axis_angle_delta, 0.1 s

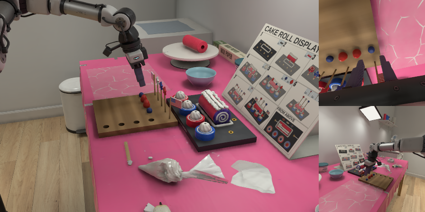R 674 221 845, 21 0 -98, 2 100 0, 36. Base. Camera 455 -801 1280, 24 86 -46, 96 -28 -1

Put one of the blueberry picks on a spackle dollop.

position: -0.1 0.2 -1.6; rotation: 0.97 -0.10 0.22 0.2
base: 0.0 0.0 0.0
